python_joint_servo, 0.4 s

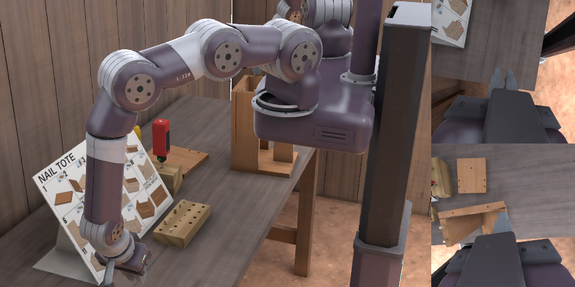R joints 63 51 10 99 -110 -25 47, 340 -543 1061, 44 1 -90, 7 -100 2, 0. L joints 50 81 8 83 -145 -37 7, 313 371 888, 1 -52 -85, -100 0 -2, 13. Torso joints 928. Base. Camera -205 1259 1663, 33 -85 -42, -93 -36 0
right.servo_j([1.103, 0.882, 0.169, 1.733, -1.914, -0.439, 0.816])
right.gripper.move(0.000)
left.servo_j([0.867, 1.420, 0.131, 1.456, -2.536, -0.651, 0.120])
left.gripper.move(0.013)
torso.move(0.928)
base.move(0.000, 0.000, 0.000)

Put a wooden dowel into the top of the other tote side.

right.servo_j([1.095, 0.933, 0.175, 1.698, -1.913, -0.423, 0.819])
left.servo_j([0.861, 1.409, 0.134, 1.467, -2.530, -0.646, 0.120])
torso.move(0.927)
